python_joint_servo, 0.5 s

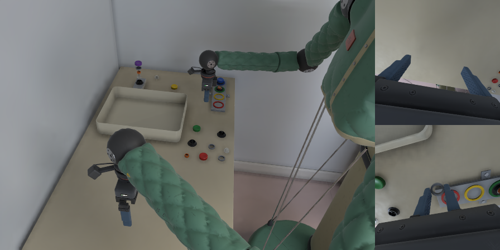R joints -3 40 -9 111 40 -99 21, 558 -430 871, -4 0 -100, 0 -100 0, 28. L joints 47 57 -54 108 68 -94 43, 716 369 1075, 0 0 -100, 0 -100 0, 110. Torso joints 916. Base. Camera 543 867 1803, 6 -75 -65, -99 -12 4
right.servo_j([-0.054, 0.693, -0.161, 1.940, 0.694, -1.735, 0.358])
right.gripper.move(0.028)
left.servo_j([0.816, 0.997, -0.944, 1.881, 1.193, -1.644, 0.743])
left.gripper.move(0.110)
torso.move(0.916)
base.move(0.000, 0.000, 0.000)

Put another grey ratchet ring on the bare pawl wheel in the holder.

right.servo_j([-0.144, 0.817, -0.029, 1.847, 0.827, -1.699, 0.221])
right.gripper.move(0.015)
left.servo_j([0.817, 0.997, -0.944, 1.880, 1.193, -1.644, 0.743])
